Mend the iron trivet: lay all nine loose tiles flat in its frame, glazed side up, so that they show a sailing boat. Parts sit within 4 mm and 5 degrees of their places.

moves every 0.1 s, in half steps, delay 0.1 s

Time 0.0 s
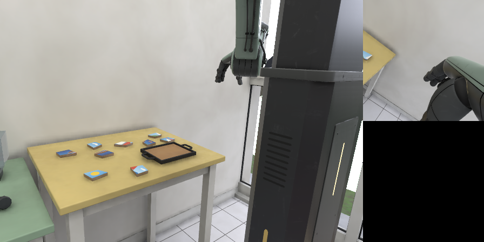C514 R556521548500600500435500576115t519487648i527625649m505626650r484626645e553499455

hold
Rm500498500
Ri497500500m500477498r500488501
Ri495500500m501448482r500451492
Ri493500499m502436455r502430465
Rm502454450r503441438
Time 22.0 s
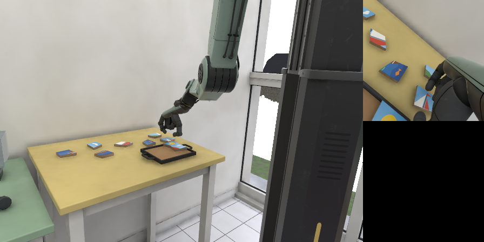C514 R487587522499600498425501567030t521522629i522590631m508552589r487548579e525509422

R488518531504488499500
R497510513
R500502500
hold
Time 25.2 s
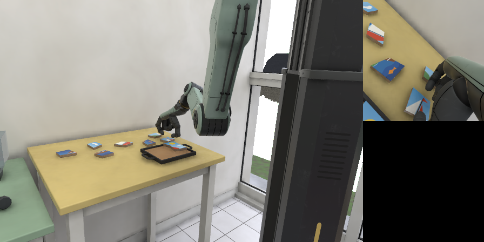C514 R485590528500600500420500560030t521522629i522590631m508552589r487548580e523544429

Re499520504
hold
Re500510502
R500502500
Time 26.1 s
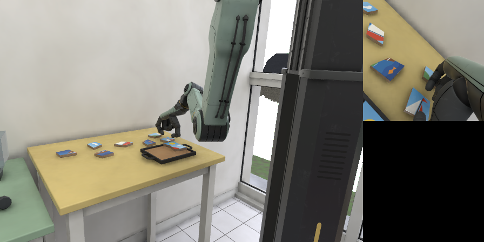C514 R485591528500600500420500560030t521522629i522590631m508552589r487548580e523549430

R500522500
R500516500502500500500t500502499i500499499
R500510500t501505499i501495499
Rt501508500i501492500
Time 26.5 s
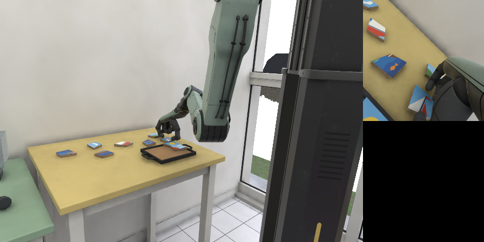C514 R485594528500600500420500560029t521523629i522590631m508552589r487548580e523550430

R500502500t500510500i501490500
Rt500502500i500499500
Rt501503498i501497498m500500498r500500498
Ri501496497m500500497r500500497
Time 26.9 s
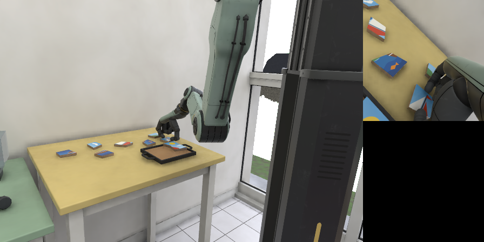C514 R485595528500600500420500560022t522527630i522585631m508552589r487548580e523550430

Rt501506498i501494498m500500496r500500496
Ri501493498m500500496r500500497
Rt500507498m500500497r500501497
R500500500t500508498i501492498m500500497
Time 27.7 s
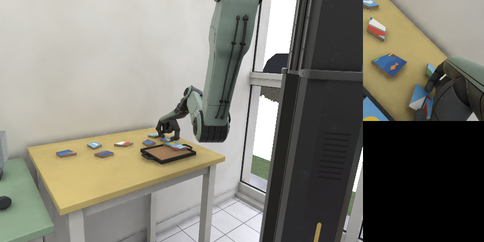C514 R485594528500600500420500560023t522527629i522585631m508553582r487550573e523550430

R496454462500502500500t501511497i502489496m500500498r500501499
R494458430498506500500
R490470400498510500500t501513496i502488495r500501498
R487492386498512500500
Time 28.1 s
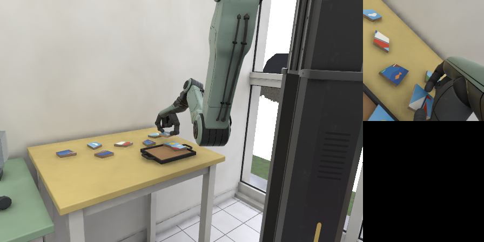C514 R484585520500600501422500562023t522527629i523585631m508553580r487550572e524552423

R488512390498510500500t501514496i502486495m500501499
R491520418498508500500
R496516450t501515495i502485494m500501498r500500499
R497508476
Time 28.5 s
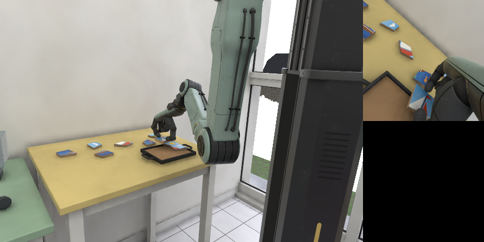C514 R482586498500600501427499568023t523527630i523585631m508553579r487551570e526556401

Rt501517494i503484494m500500498r500501498
R500500500
hold
R500502500
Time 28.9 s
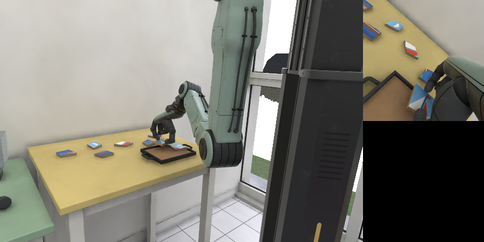C514 R481587495500600500427500568023t522527630i523585631m508554577r487551568e527556398

R498516502500502500500
R498530502500504500500
R498528502
R500518502
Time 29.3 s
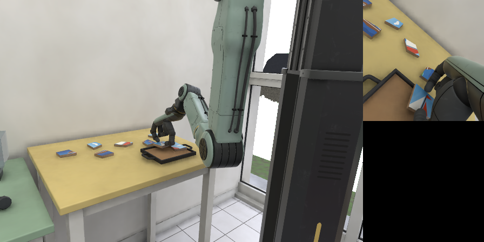C514 R481590495500600500428500569023t522527630i523585631m508554577r487552568e527556398

R501508504
R501504504t501513496i502487495m500500499
R501504504t500505499i500496499m500500499
R501506504t500499500i500501500m500500501
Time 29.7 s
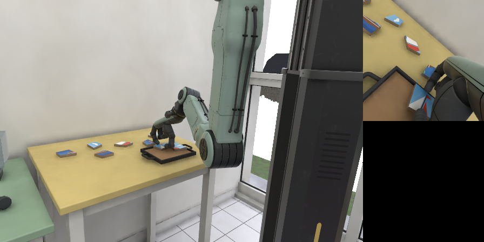C514 R481592496500600500428500570023t523527629i523585631m508554576r487552568e527556398

Rm500500501
Rt500499500i500502501
Rt500499500i500502500
Rt499497500i499503500
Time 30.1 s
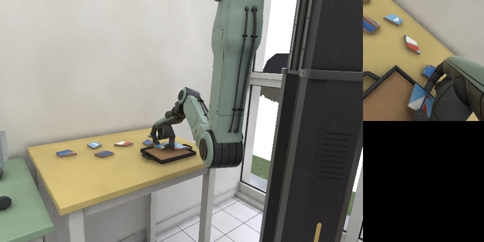C514 R481593496500600500428500570025t523526629i523585631m508554577r487552568e527556398

R500500500i499504500
R500492500
R498482498i500504501
R485472495500492500500t499498502i499504502m500499505r500498504
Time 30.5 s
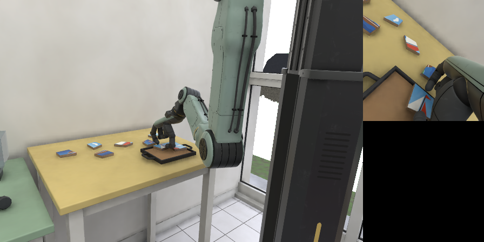C514 R481591496500600500428500570029t522523629i522589631m508554577r487552568e527556398

R465464491500482498500i499502502m500500507r500497507
R436466485500468498500m500500507r500497508
R407474476500454500500i500499500m500500507r500499507
R392484471500446500500m500499506
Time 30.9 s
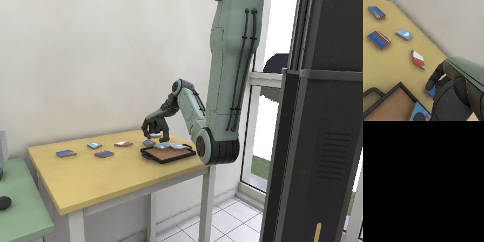C514 R471585493501600500417501555032t521521631i521592633m508553584r487548576e525556403

R385492469498442500500r500500503
R383496467498440502500
R383500469498440502500
R385504469498440502500
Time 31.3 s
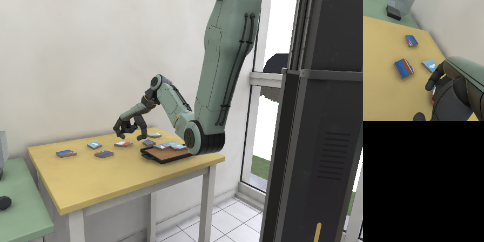C514 R446583486501600501401501514031t521521631i521591633m508552589r487548579e517553415

R385506469498440502500
R383508469498442502500
R385510469498442502500
R398512472498448502500
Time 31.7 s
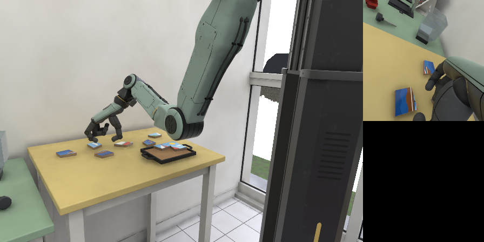C514 R420585480501600500405501470031t521521631i521591633m508552589r487548579e502547427

R411514475498456502500
R420514478500460502500
R431514482500464502500
R439512484498470502500
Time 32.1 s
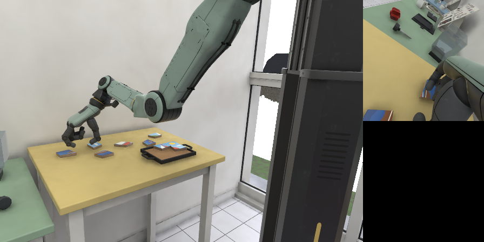C514 R401588474501600500420501439031t521521631i521591633m508552589r487548579e485536437

R444512485498472502500
R450510488500474502500
R459510488500478502500
R474506493500486502500
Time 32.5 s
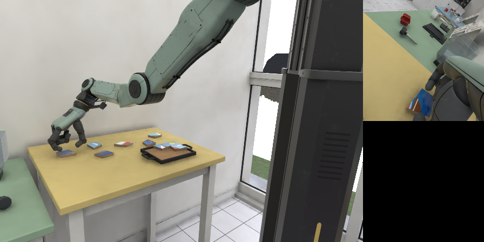C514 R389591471501600500435501424031t521521631i521591633m508552589r487548579e471524443

R489500496
hold
hold
R502502502
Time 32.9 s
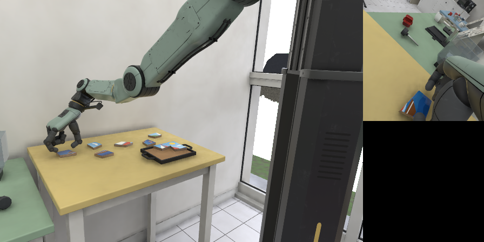C514 R387591470500600500438500421031t521521631i521591633m508552589r487548579e467519444

R500510502
R500518502
R500518502
R500514500t501502498i501498498
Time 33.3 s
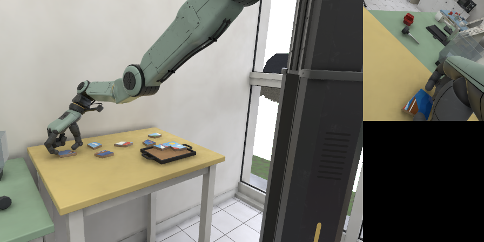C514 R387594471500600500438500421031t521521631i521591633m508552589r487548579e467518445

R500508500t501505498i501495498
Rt501508498i501492498
Rt500504500i500498500
R500502500t500502500i500498499m500500498r500500498
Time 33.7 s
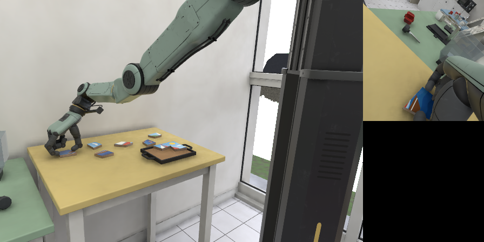C514 R387595471500600500438500421028t522524630i522589631m508552589r487548579e466517445

Rm500500497r500501497
Rm500500497
Rt500503498i500496499m500500498
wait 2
R500500500t500504498i501496499m500500499r500500499
R500496500
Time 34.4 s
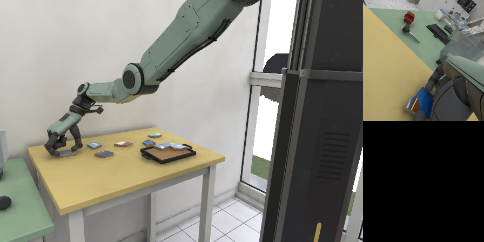C514 R387595471500600500438500421028t522524630i522589631m508552586r487549577e466517445

R500488500t500505498i501494498m500500498r500500498
R502478500t500507498i501492498m500500498r500500498
R510468500502508500500
R519462502500516500500t500508498i501491497m500500498r500500498
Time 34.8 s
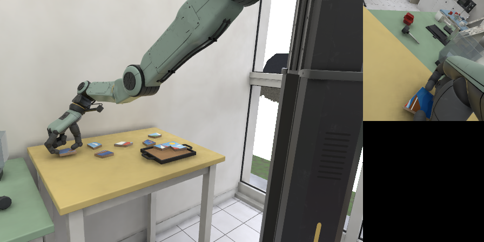C514 R387593471500600500438500421028t522524629i522589631m508552584r487549575e467518445

R529466502500522500500
R538476504500528500500t500509498i501490497r500501498
R544486505500532500500
R544486505498534500500t500510497i502489496m500501498
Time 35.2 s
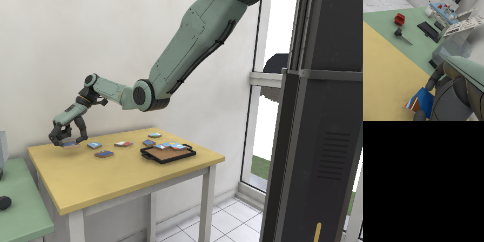C514 R393586472500600501426501433028t522524629i522589631m508552582r487549573e477530439

R552488506498540500500
R563494507500548500500t500512497i502487496r500500499
R569498508500554500500
R575498509500560500500t500513496i502486495m500500499r500501498
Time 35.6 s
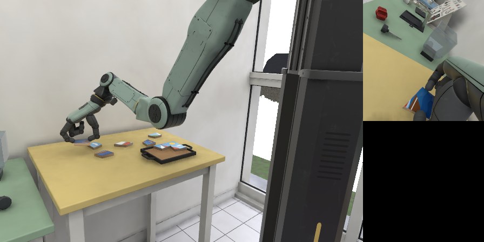C514 R405583473499600501409500459028t522524629i522589631m508553580r487550572e491542431

R584500509500566500500
R592500510500572500500t500514496i502485495m500500498
R594500511500574498500t500515495r500500499
R595500513500574498500i503484494m500500498
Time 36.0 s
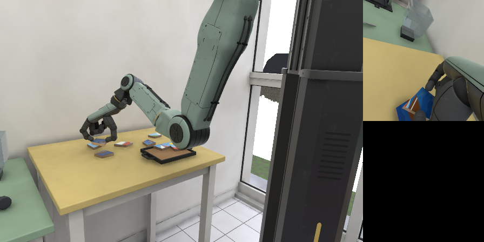C514 R423583475499600501400499508028t522524630i522589631m508553579r487551570e509552416

R595500513500574498500t501516495r500500499
R595502513500574498500
R594504511502574498500
R594504511502574498500t500517495i502483494m500501499r500501499
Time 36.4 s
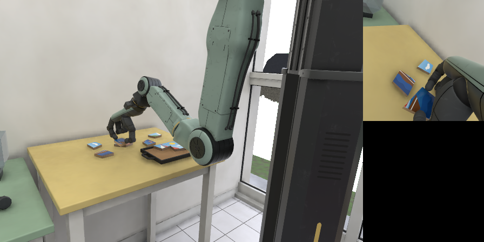C514 R444582478499600500420499560028t522524630i522589631m508553577r487551569e522556401

R595504513500574498500
R593506514500576498500
R595508513502576498500
R595508513502574498500
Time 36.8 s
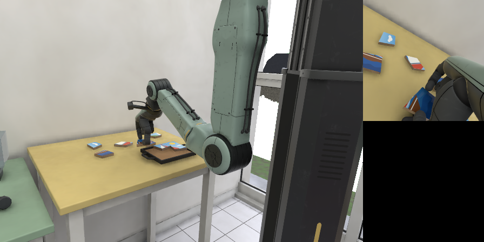C514 R465583481498600500466500594028t522524630i522589631m508554576r487552568e531556391

R595510513499574496500
R595510513499574496500
R595510513499576496500
R590512512499572496500
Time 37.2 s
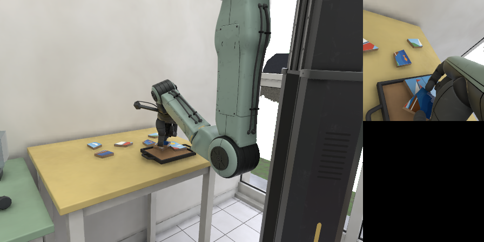C514 R486585483498600501521500598028t522524630i522589631m508554576r487552568e533556387

R584512511500568498500
R566508511500552498500
R542506508499534496500
R519504504499518496500
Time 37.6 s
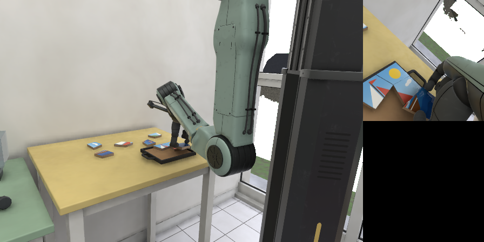C514 R503587486498600501565500576028t522524630i522589631m508554576r487552568e531556389

R506502501
R500500500
hold
hold
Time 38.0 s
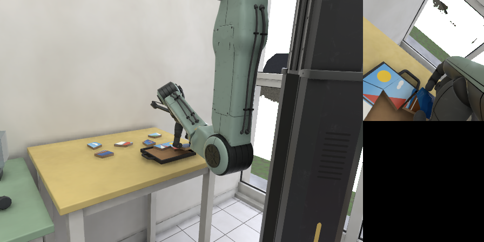C514 R506587486499600501571500571028t522524630i522589631m508554576r487552568e530556390

hold
R499512496502500500500
R497520495506500501500
R496516499
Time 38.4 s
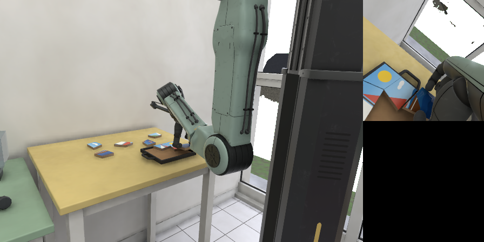C514 R506588486500600502570499571028t522524630i522589631m508554576r487552568e531556390

R496506503
R498506502
R498508502
R502508502
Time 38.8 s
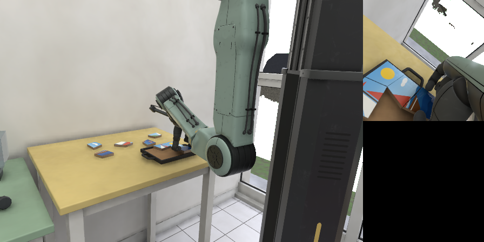C514 R505591486499600504570498571028t522524630i522589631m508554576r487552568e532556389

R504508501
hold
R502502502t500513496i502487495
R502504502t500504499i501495499
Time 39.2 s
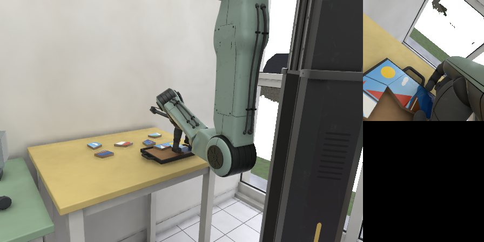C514 R506592486499600504570498571029t522524630i522589631m508554576r487552568e532556388

Rt500499500i500501500
hold
Rt500499500i500502500
Rt500499500i500502501
Rt499498502i499502502
Rt499497502
R502494500
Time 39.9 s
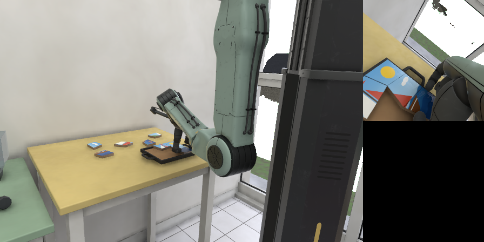C514 R506592487499600504570498571031t522522630i522591632m508554576r487552568e532556388

R498484500t500501500i499500500m500498513r500496512
R484472501t501502498i501499498m500499510r500498509
R464464503498498500500m500501508r500500508
R430466508i500500499m500500504r500500503
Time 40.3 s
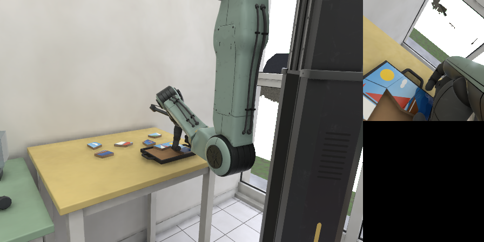C514 R505589487499600504570498571031t521521631i522590632m508552586r487549576e531556390

R402472512496496499500
R384482514496496499500
R379492515496496499500
R376498513496496501500
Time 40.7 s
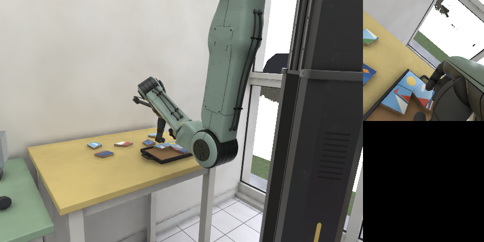C514 R485583489500600502569498573030t522522629i522590631m508552589r487549579e521556402

R376498513496496501500
R376502513498496500500
R377504515500496502500
R379508515500496502500
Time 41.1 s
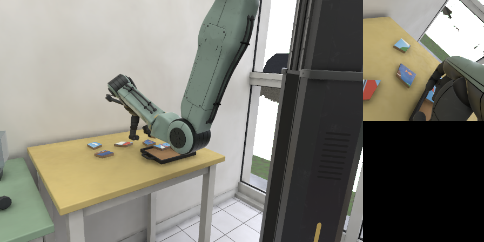C514 R458583492501600500567499574030t522522629i522590631m508552589r487549579e504551414

R380510513498496502500
R384514512498496502500
R390516512501496504500
R400518512501496504500
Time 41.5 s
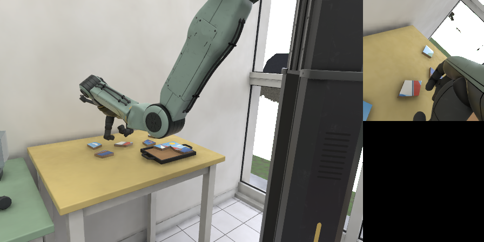C514 R432585494502600500565499576030t522522629i522590631m508552589r487549579e485542422

R412516510500496502500
R420516508500496502500
R438514509
R458510507
